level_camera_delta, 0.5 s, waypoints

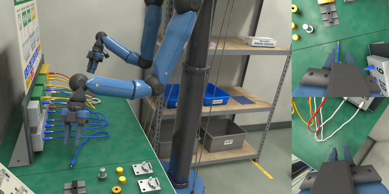R -315 465 1450, -24 89 -38, -85 0 52, 24. L -240 528 762, -5 91 -42, -99 0 11, 33. Base. Camera 613, 3 39 92, 100 -7 0

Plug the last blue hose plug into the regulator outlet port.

R500500500500500500500 L504524494500489501500 B500500500
